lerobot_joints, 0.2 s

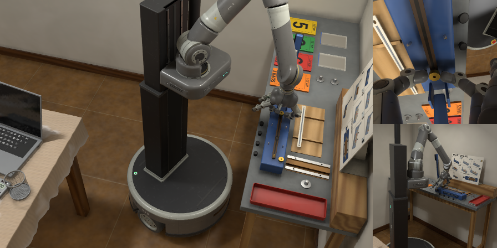R joints -59 34 -47 130 47 48 124, 434 161 72, -3 17 -98, -99 -16 1, 21, tips 0 -25 158, 30 114 165, 0 20 160, -30 111 168. Torso joints 783. Base. Camera 921 -1196 1495, -40 54 -74, 79 61 2
{"j1.pos": -58.8, "j2.pos": 34.4, "j3.pos": -47.4, "j4.pos": 130.2, "j5.pos": 47.1, "j6.pos": 47.8, "j7.pos": 123.8, "grip.pos": 14, "thumb_x.pos": 0.0, "thumb_y.pos": -24.6, "thumb_z.pos": 157.6, "index_x.pos": 30.3, "index_y.pos": 114.1, "index_z.pos": 165.4, "middle_x.pos": 0.0, "middle_y.pos": 20.1, "middle_z.pos": 159.6, "ring_x.pos": -30.3, "ring_y.pos": 110.9, "ring_z.pos": 168.3, "t1.pos": 783.4, "forward.pos": 0.0, "left.pos": 0.0, "turn_left.pos": 0.0}

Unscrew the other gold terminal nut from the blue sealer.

{"j1.pos": -64.5, "j2.pos": 35.9, "j3.pos": -52.8, "j4.pos": 133.0, "j5.pos": 55.6, "j6.pos": 46.6, "j7.pos": 139.1, "grip.pos": 9, "thumb_x.pos": 0.0, "thumb_y.pos": -18.6, "thumb_z.pos": 157.6, "index_x.pos": 30.3, "index_y.pos": 125.1, "index_z.pos": 156.4, "middle_x.pos": 0.0, "middle_y.pos": 16.1, "middle_z.pos": 159.6, "ring_x.pos": -30.3, "ring_y.pos": 124.9, "ring_z.pos": 157.3, "t1.pos": 783.9, "forward.pos": 0.0, "left.pos": 0.0, "turn_left.pos": 0.0}
